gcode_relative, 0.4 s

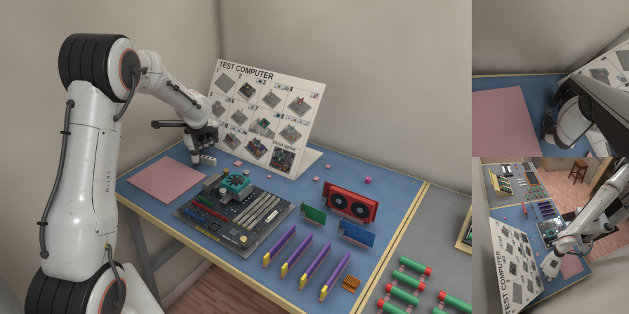R 546 457 -2, 0 0 -100, 59 81 0, 13, tips 24 42 155, 25 91 156, 9 62 105, -14 57 94, -30 55 85. Base. Camera 65 -424 667, 49 67 -56, 79 -61 -4

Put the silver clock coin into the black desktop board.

G91 G1 X0.5 Y0.4 Z-0.3 A0.0 B0.0 C0.0 S7.3
M100 (thumb) 0.1 4.8 0.0
M100 (index) 0.2 -4.3 0.7
